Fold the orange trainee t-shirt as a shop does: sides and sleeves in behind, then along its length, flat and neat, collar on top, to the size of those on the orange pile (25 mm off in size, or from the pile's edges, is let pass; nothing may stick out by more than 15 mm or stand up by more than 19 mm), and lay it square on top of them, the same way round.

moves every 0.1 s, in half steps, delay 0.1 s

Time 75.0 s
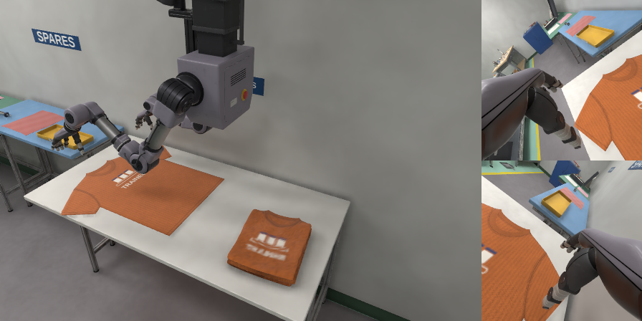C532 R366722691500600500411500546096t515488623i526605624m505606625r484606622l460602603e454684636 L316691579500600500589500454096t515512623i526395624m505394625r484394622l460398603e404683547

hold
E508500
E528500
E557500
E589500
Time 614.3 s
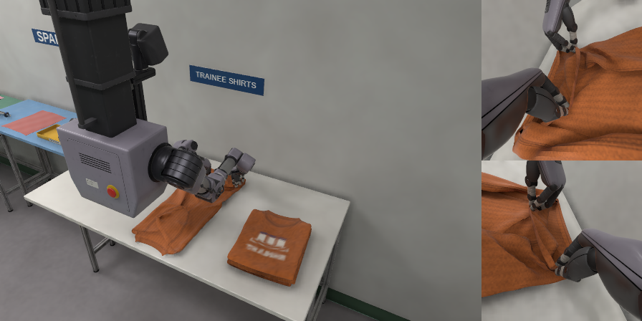C532 R496764618500600500463500593000t513541625i520548625m505549626r489547622l472548609e469704527 L453765633500600500403500476000t513460625i521451625m505453625r489453621l472452610e396709557

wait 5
R499492498500502500500 L500494500500498500500
R500484496 L501486502500496500500
R499482494501504502500 L502484504500496500500
R501482493 L503484505500496500500
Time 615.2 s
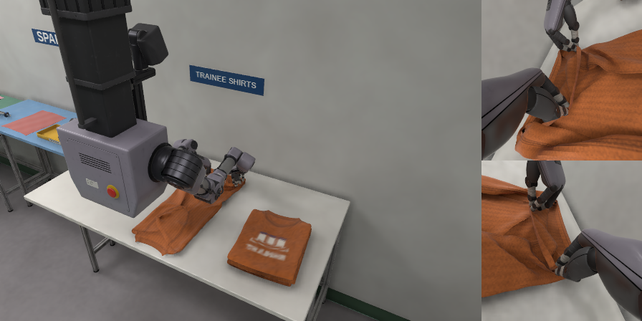C532 R496761617500600500465500594000t514541625i520548625m505549626r489547622l472548609e468705526 L454763633500600500404500474000t513460625i521451625m505453625r489453621l472452610e396709557

R499484489500506500500 L503484505500492500500
R500486487500510500500 L503486505500490500500
R498488483500512500500 L503490505500488500500
R501486479500512500500 L504490507500488500500
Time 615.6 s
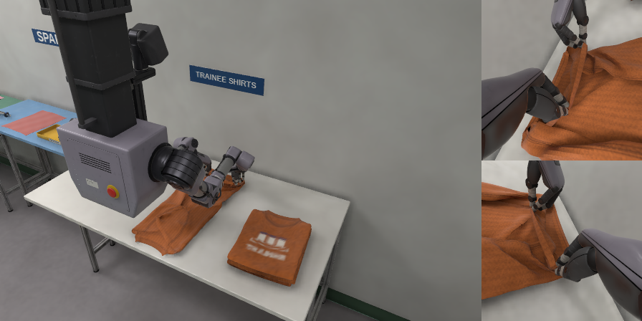C532 R495758614500600500471500596000t514541625i520548625m505549626r489547622l472548609e465708523 L454760634500600500406500467000t513460625i521451625m505453625r489453621l472452610e397709556

R501486479500510500500 L505488509500488500500
R500488482500510500500 L505488509500488500500
R499492489
hold
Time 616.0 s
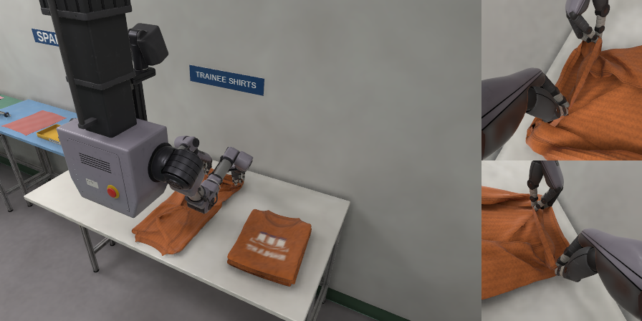C532 R495755611500600501477499597000t513541625i520548625m505549626r489547622l472548609e462711519 L455758636500600500408500460000t513460625i521451625m505453625r489453621l472452610e399708556

hold
hold
hold
B503496500
B511486500
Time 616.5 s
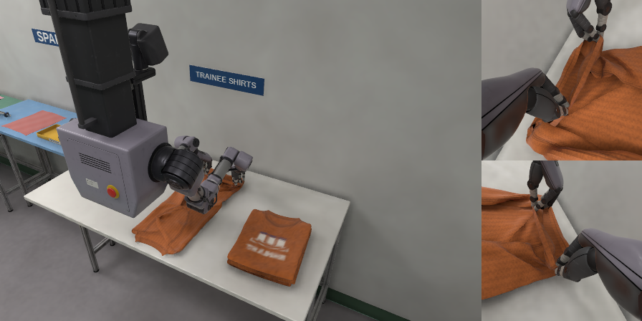C532 R495755611500600501477499597000t513541625i520548625m505549626r489547622l472548609e463711519 L455758636500600500408500460000t513460625i521451625m505453625r489453621l472452610e399708556

R504500500 B521474500
B528464499
B532459499
B531460500
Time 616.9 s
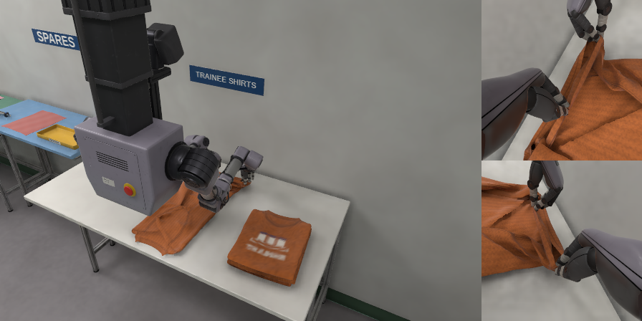C532 R514755614500600501477499597000t513541625i520548625m505549626r489547622l472548609e480711523 L473758639500600500408500460000t513460625i521451625m505453625r489453621l472452610e416708559

B525467500
B516479500
B507491500
hold
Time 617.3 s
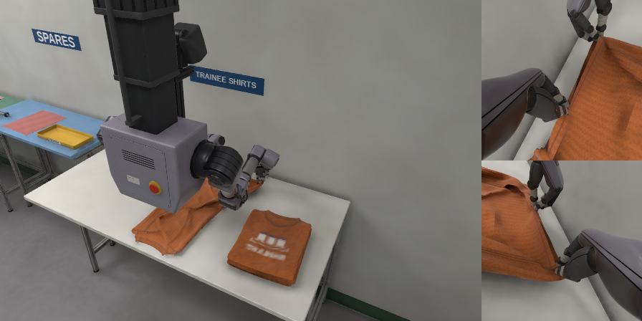C532 R527755617500600501477499597000t513541625i520548625m505549626r489547622l472548609e493711525 L487758642500600500408500460000t513460625i521451625m505453625r489453621l472452610e429708562

hold
hold
hold
hold
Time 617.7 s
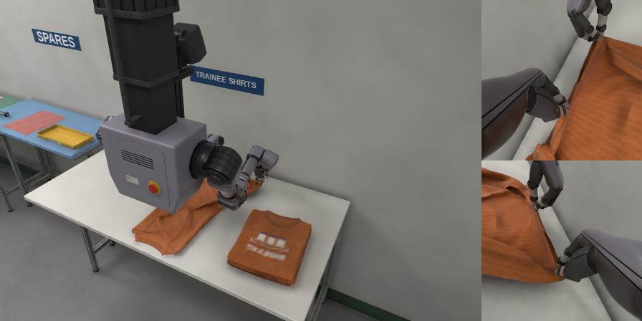C532 R526755616500600501477499597000t513541625i520548625m505549626r489547622l472548609e492711525 L485758642500600500408500460000t513460625i521451625m505453625r489453621l472452610e429708562

hold
hold
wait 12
R500504500 L503506505502498499500
R501508502500502500500 L505512509501496497500
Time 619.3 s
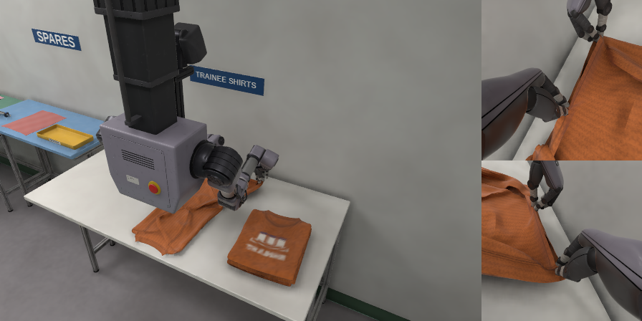C532 R526756616500600501477499597000t513541625i520548625m505549626r489547622l472548609e492711525 L486758642501600500409501460000t513460625i521451625m505453625r489453621l472452610e429708562

R501510502 L505514511501494497500
R499508503500502500500 L505514513503494496500
R499508503 L506512512503494496500
R499508503498502501500 L506512512503494496500
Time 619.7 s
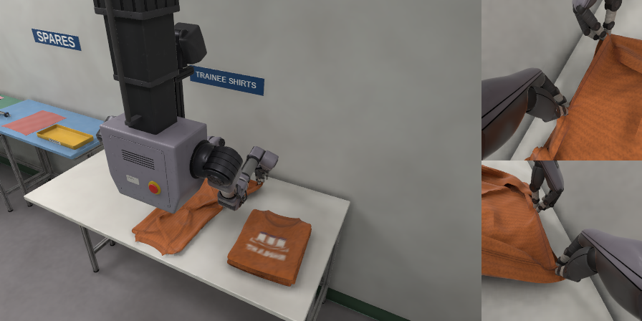C532 R526758617500600500479500598000t513541625i520548625m505549626r489547622l472548609e492711525 L487761645503600501410503456000t513460625i521451625m505453625r489453621l472452610e429707563

R500506504 L507510514503494496500
R500506504500502500500 L508508516503494496500
R500506504502504499500 L510506515
R499506503 L510508515503496496500
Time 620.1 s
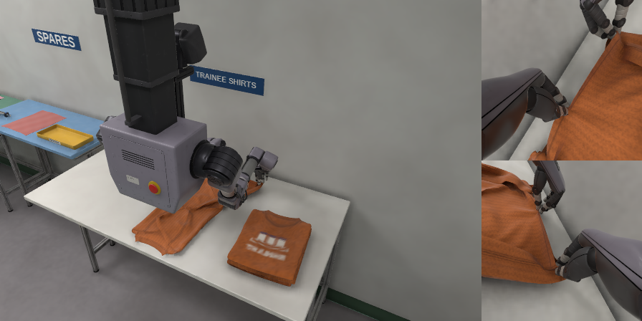C532 R526759618500600500481500598000t513541625i520548625m505549626r489547622l472548609e492711526 L489763648505600503412506452000t513460625i521451625m505453625r489453621l472452610e429705566

R499506503500502500500 L508508516503494496500
R500506504 L508506516503496496500
R500504504500502500500 L511506517503496496500
R500504504 L510506515503496496500
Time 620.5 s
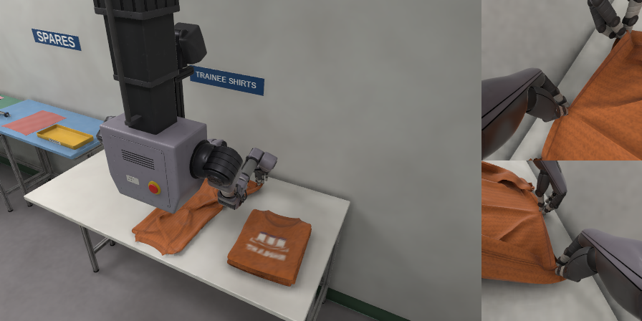C532 R526760619500600500482500598000t513541625i520548625m505549626r489547622l472548609e492711526 L491765651508600505414509450000t513460625i521451625m505453625r489453621l472452610e430703569

L505504509
L499502503500498500500
hold
hold
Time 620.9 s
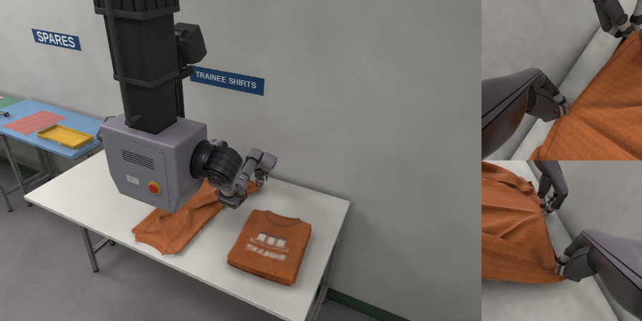C532 R526761619500600500482500598000t513541625i520548625m505549626r489547622l472548609e492710526 L492765653508600505415510448000t513460625i521451625m505453625r489453621l472452610e430702570

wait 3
L504500503t506469485i499518492m500509495l500499500
L505500506t505475490i499513495m500506497r500499500l500498500
L505498506499500498500t503491497i500501499m500497500r499494500l499494500
L503498505t502496499i500498500r500496500l499496500
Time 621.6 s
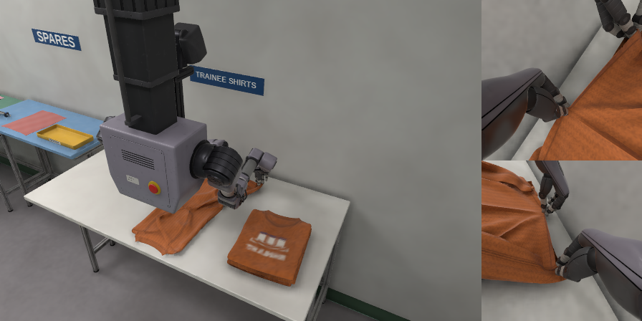C532 R526761619500600500482500598000t513541625i520548625m505549626r489547622l472548609e492710526 L493765653509599505415510448000t513460625i521450625m505452625r489452621l471450609e431701571

L501498506502500499500t502501500i501494500m500493500r499493500l499494500
L502494508t502500500i500498500m500497500r500498500l500498500
L501482506t502503500i500496499m500494499r500496500l499496500
L499472503t501501499i500498499m500497499r500499500l500499500
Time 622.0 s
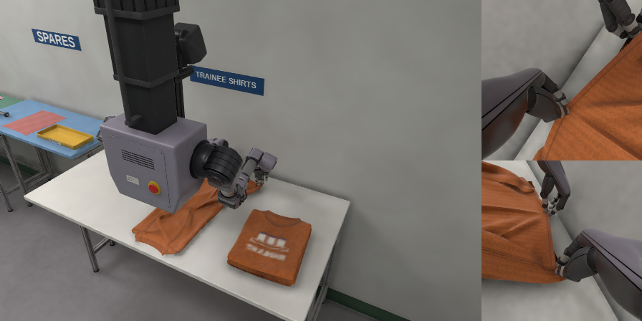C532 R526761619500600500482500598000t513541625i520548625m505549626r489547622l472548609e492710526 L493763655509599506415511448000t515461625i521445626m505446626r489446621l470445609e431700572

R498494501500502500500 L496462496498504501500t501505499i501495498m500496499r500495500l499496500
R497488499500504500500 L491454491497508504500t500503499i500499500m500499500r500497500
R496484500 L479450481496510506500t499505501i500496501m500497501r500495500l499495500
R496484500500502500500 L469448471496510506500m500496500r500496500l499496500
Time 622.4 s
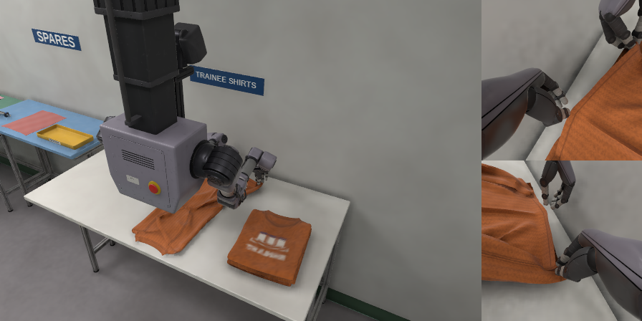C532 R525759619500600500484500599000t513541625i520548625m505550626r489547622l472548609e491711526 L490754653507600504413508452008t516465624i521441625m505442625r488442621l469441609e430703569

R497486499499504498500 L459454458496510506500t499506500i501494500m500493500r499493500l499494500
R497484499 L452464450495510507500t500501500i500499500m500499500r500498500l500498500
R496484500500502500500 L449474448495512507500t500503499i500497500m500497500r500497500l499497500
R497486499500502500500 L453482452495510507500t500505500i500495500m500495500r500495500l499495500
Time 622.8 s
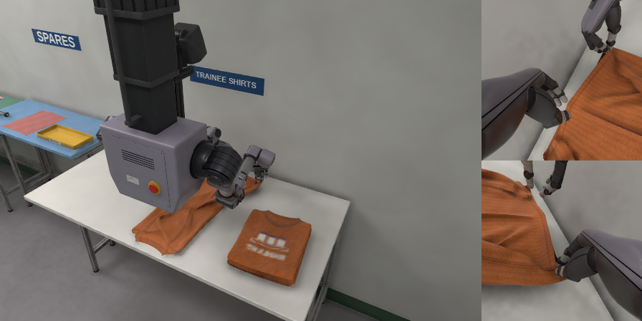C532 R524755619500600500486500599000t513541625i520548625m505550626r489547622l472548609e490710526 L480745643503600502409503459016t515469624i522438625m505438625r488437621l468437609e426710561

R497484499500504500500 L464490464496506504500t500509500i501491500m500491500r499491500l498492500
R497484499 L478496478t500510500i501491500m500491500r499491500l498491500
L488500490
hold
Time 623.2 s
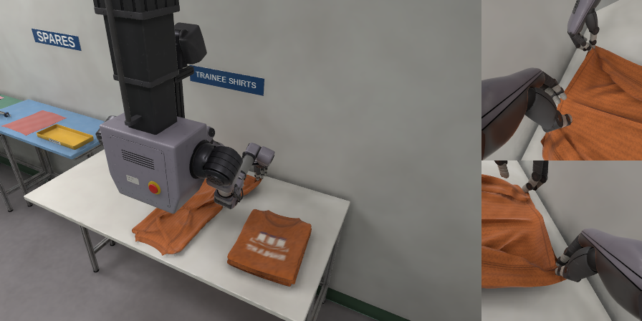C532 R524752619500600500487500599000t513541625i520548625m505550626r489547622l472548609e488710527 L474744637501600500408501461036t515479624i523428625m505428625r487427621l466427610e424713557

R500500500 Li500499500
hold
hold
B500504500
B503514500
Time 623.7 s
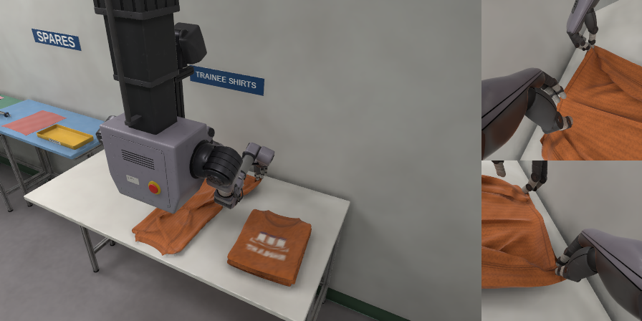C532 R524752619500600500487500599000t513541625i520548625m505550626r489547622l472548609e488710527 L474744637501600500408501461038t515480624i523427625m505427625r487427621l466426610e424713558

B506527500
L494498505501500502500 B509540499
B511551499
B512558499
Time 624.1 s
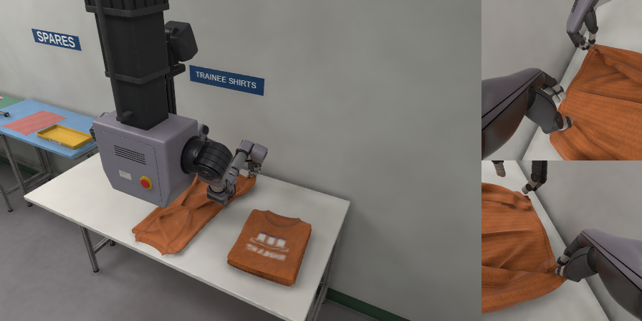C532 R512752629500600500488500599000t513541625i520548625m505550626r489547622l472548609e476710537 L462744647500600500408500461038t515480624i523427625m505427625r487427621l466426610e412713568

B512559500
B512557500
B511551499
B509543499
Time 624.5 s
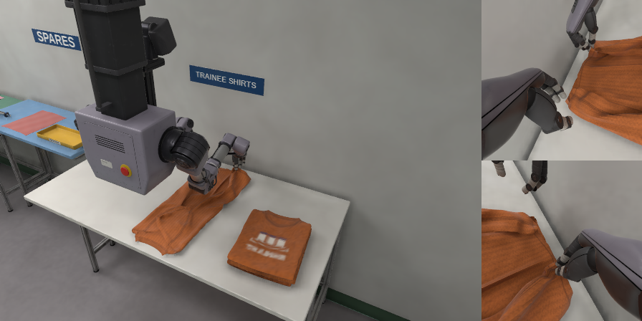C532 R491752645500600500488500599000t513541625i520548625m505550626r489547622l472548609e456710553 L442744664500600500408500462038t515480624i523427625m505427625r487427621l466426610e392713584

B507531500
B504518500
hold
hold
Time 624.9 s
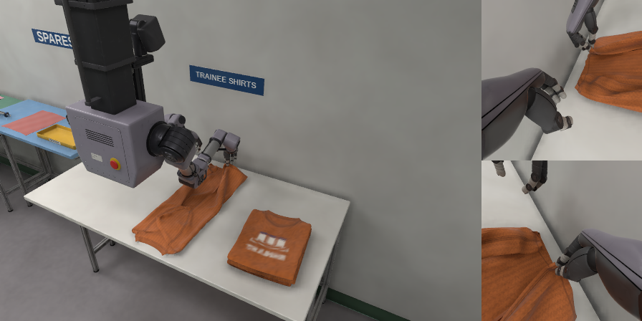C532 R484752651500600500488500599000t513541625i520548625m505550626r489547622l472548609e449710559 L435744670500600500408500462038t515480624i523427625m505427625r487427621l466426610e385713590

hold
hold
hold
hold
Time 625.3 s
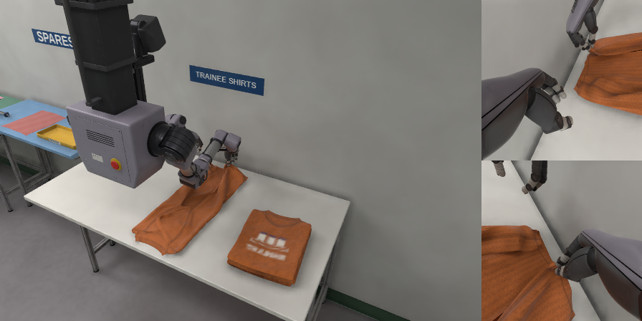C532 R485752650500600500488500599000t513541625i520548625m505550626r489547622l472548609e449710558 L435744669500600500408500462038t515480624i523427625m505427625r487427621l466426610e385713589

hold
hold
hold
hold
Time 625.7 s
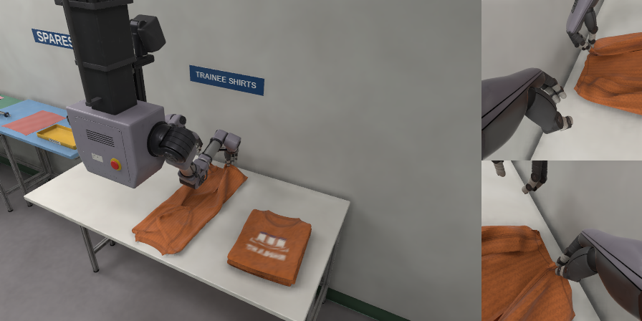C532 R485752650500600500488500599000t513541625i520548625m505550626r489547622l472548609e449710558 L435744669500600500408500462038t515480624i523427625m505427625r487427621l466426610e385713589

hold
R501506506500498500500
R500514513
R500516518500496500500
R500516518
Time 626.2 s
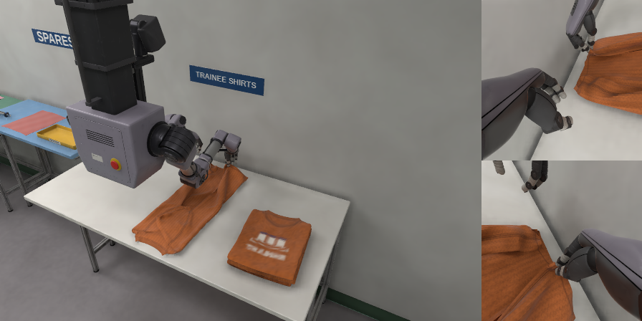C532 R485754652500600500487500599000t513541625i520548625m505550626r489547622l472548609e451709560 L435744669500600500408500462038t515480624i523427625m505427625r487427621l466426610e385713589

R502516517500496500500
R501514515
R500514513503498501500
R500514509503498501500
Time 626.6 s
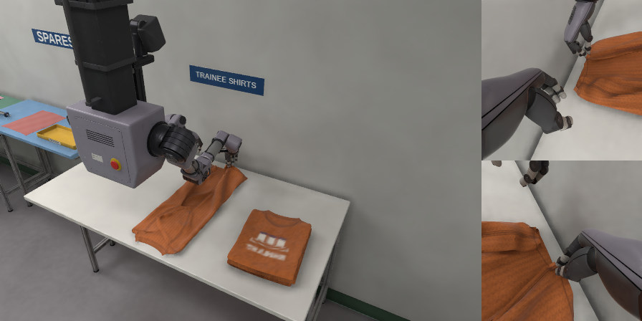C532 R485758656500600500484500599000t513541625i520548625m505550626r489547622l472548609e453707562 L435744669500600500408500462038t515480624i523427625m505427625r487427621l466426610e385713589

R501514506
R502514508502498499500
R500514509
R501514506
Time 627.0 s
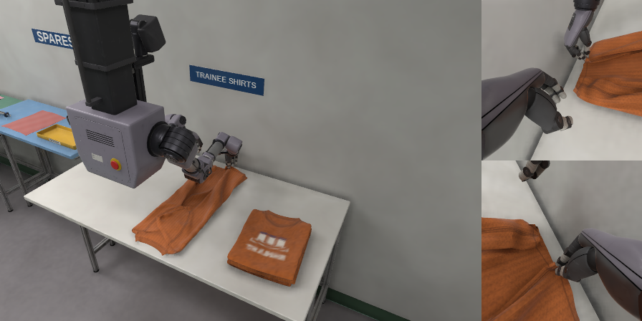C532 R485761657500600501482499598000t513541625i520548625m505550626r489547622l472548609e454706564 L435744669500600500408500462038t515480624i523427625m505427625r487427621l466426610e385713589

R501514506503500501500
R501512506
hold
hold
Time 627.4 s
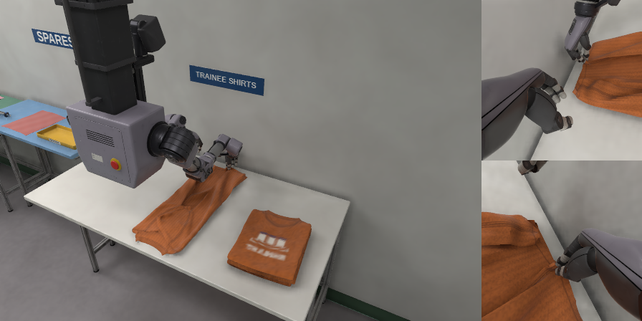C532 R485764659499600502482498598000t513541625i520548625m505550626r489547622l472548609e455705564 L435744669500600500408500462038t515480624i523427625m505427625r487427621l466426610e385713589

R501500502500498500500
hold
hold
hold
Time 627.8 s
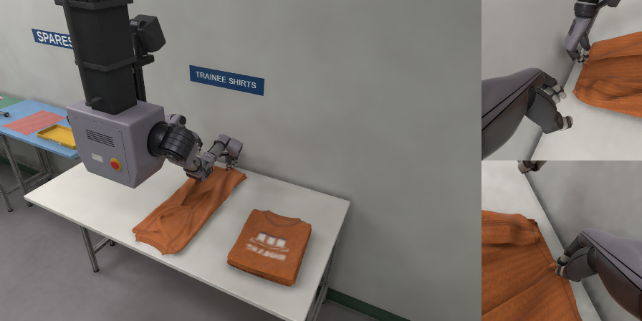C532 R485764659500600502481498598000t513541625i520548625m505550626r489547622l472548609e456705565 L436744669500600500408500462038t515480624i523427625m505427625r487427621l466426610e385713589

hold
R498500501
R497504504t505528487i499487494m500492495r500502500l500502501
R498506505500502500500t504518493i499493497m500496497
R499504507t502502499i500505501m500503499r499506499l499507501
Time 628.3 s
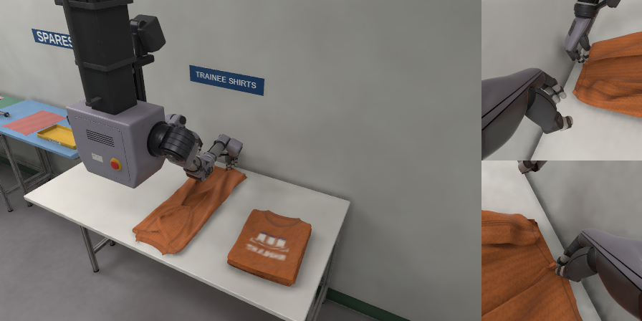C532 R485764659499600502481498598000t513541625i521548625m505550626r489547622l471549609e456704565 L435744669500600500408500462038t515480624i523427625m505427625r487427621l466426610e385713589

R499500507503500501500t502501500i500503500m500501499r500504500l499504500
R500496509t502497500i501507500m500504499r499506500l499504500
R500492509t502499500i500503499m500501499r500502500 L500500500500502500500
R499482507t501496499i501506499m500505499r500505500l499504500 L497502508500510500500
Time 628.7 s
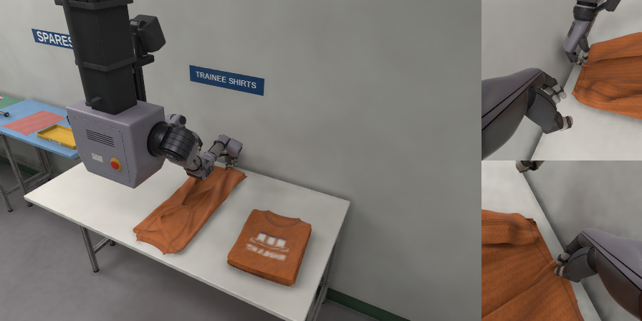C532 R485764661499600503482497598000t515539625i521554625m505554625r489553622l470554610e456703566 L435744669500600500408500462038t515480624i523427625m505427625r487427621l466426610e385713589

R501472502t500498499i500502500m500502500r500502500l500502500 L495506516500518500500
R504458494499500498500t500495499i500504500m500504500r500505500l499505500 L492506520500522500500
R505450484497500499500t500497500 L494506519500524500500
R509446469497502499500t500495500i500505500m500506500r499507500l499505499 L494508519500524500500t500499500
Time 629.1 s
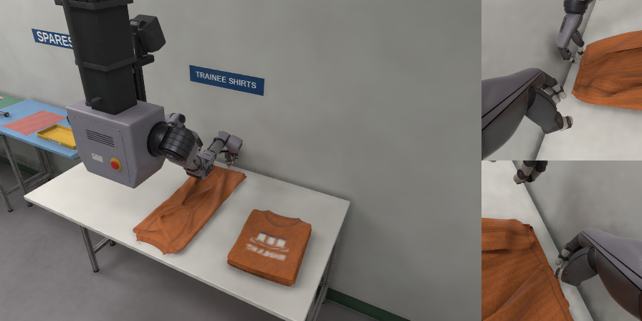C532 R485757661500600503482497598008t516535624i521558625m505558625r488557622l470558610e454705565 L434745672500600500403500475038t515480624i523427625m505427625r487427621l466426610e382711596

R510448454496504500500t499497501i500503501m500503501r500504500 L494506519500524500500l500501500
R511458447496506500500t499495501i500505501m500505501r499506500l499506500 L493506517500524500500t500496500i500502500
R514468444t500498500i500502500m500502500r500502500l499503500 L493506517500524500500t500499500i500501500m500501500r500501500
R514478448498504501500t500495500i500504500m500505500r500505500l499505500 L494506519500524500500t500497500i500502500
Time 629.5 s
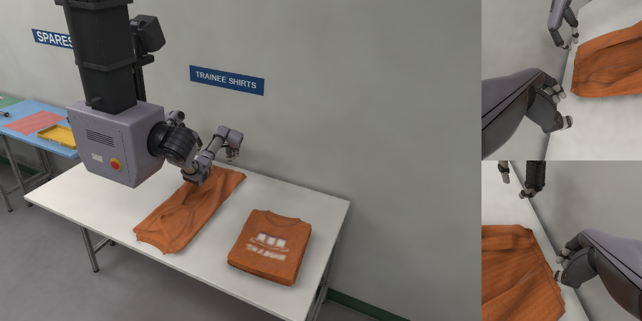C532 R488746651500600501485499599018t515531625i522563626m505563626r488564622l468564609e451710558 L433747676500600500400500493035t515478624i523428625m505427625r487427621l466427609e380706605

R513488460498506501500t500493500i501507500m500507500r499507500l499507500 L495506516500520500500t500501500i500499500
R508496476t500491500i501509500m500509500r499509500l498509500 L497504511500512500500
Rt500493500 Li500499500
hold
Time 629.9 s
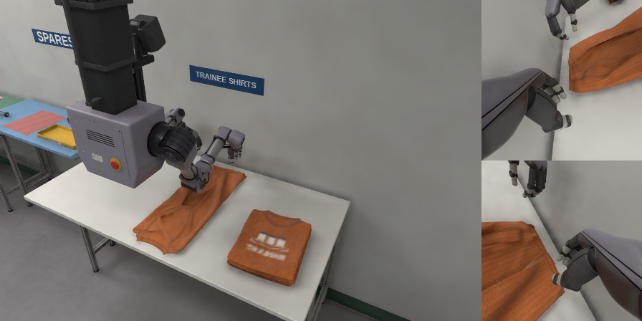C532 R490744643500600501488499599033t515523624i523571625m505571625r487572622l467572609e451713555 L432748679500600500400500505035t515478624i523427625m505428625r487428621l466427609e380703609

hold
hold
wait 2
L503500501
hold
